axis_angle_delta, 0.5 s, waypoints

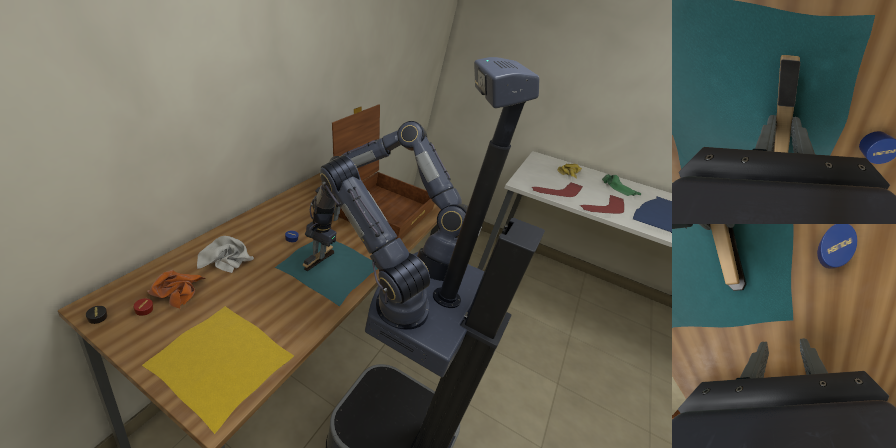R 557 -174 103, 0 0 -100, 100 0 0, 45. L 480 0 39, 0 0 -100, 100 -1 0, 21. Base. Camera -204 1045 1006, 43 -72 -55, -82 -57 11

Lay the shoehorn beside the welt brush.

left position: 0.0 -0.4 -1.5; gripper: 1.8
base: 0.0 0.0 0.0
